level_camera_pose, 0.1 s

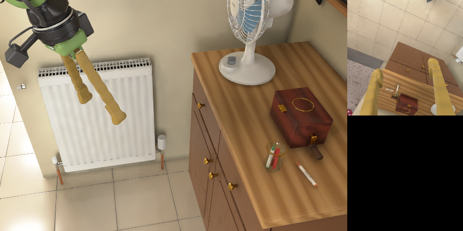R -130 427 507, 25 97 5, -70 14 70, 91. Camera 784, 0 66 75, 100 0 0
R467607377525597505430514570091

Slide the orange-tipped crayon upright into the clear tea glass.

R482611373528595511447506584091
